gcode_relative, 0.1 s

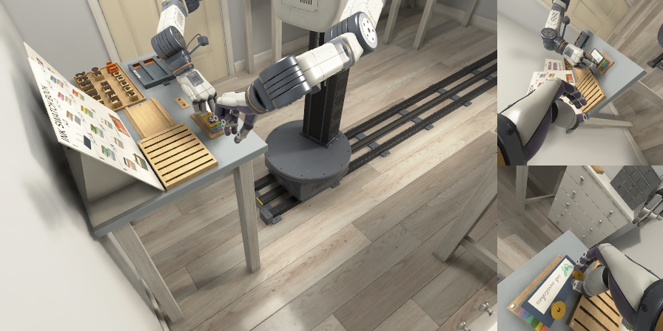R 616 52 868, 0 0 -100, 2 100 0, 17, tips 15 30 124, 24 61 125, 7 63 125, -10 40 63, -21 39 57. L 711 276 977, 27 -17 -95, 23 97 -11, 13, tips 15 -33 125, 24 -60 125, 7 -61 126, -10 -40 66, -21 -39 60. Base. Camera 1077 716 1467, -46 -51 -72, -69 72 -6

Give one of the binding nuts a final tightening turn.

T1 G91 G1 X-0.9 Y0.1 Z-0.5 A0.0 B0.1 C-8.4 S2.2
T1 M100 (thumb) 0.0 -2.2 1.9
T1 M100 (index) 0.7 -0.1 1.3
T1 M100 (little) 0.1 1.0 -0.8
T2 G91 G1 X0.0 Y0.0 Z0.0 A0.0 B0.0 C0.0 S13.6
